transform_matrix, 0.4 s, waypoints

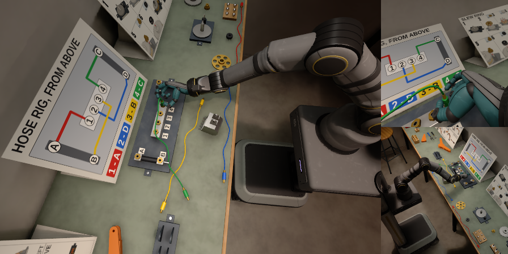R 668 -63 887, 61 66 -44, 73 -68 0, 16, tips 14 20 91, 14 60 91, 5 37 60. Base. Camera 538 267 1476, 2 -38 -92, -100 -9 1
matrix: 0.300 0.730 0.614 0.668 0.321 -0.683 0.656 -0.063 0.898 0.000 -0.439 0.887; gripper: 0.016; thumb: 0.014 0.020 0.091; index: 0.014 0.060 0.091; middle: 0.005 0.037 0.060
base: 0.000 0.000 0.000

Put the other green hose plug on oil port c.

matrix: 0.289 0.759 0.583 0.637 0.357 -0.651 0.670 -0.079 0.888 0.015 -0.459 0.923; gripper: 0.017; thumb: 0.014 0.019 0.091; middle: 0.005 0.036 0.062
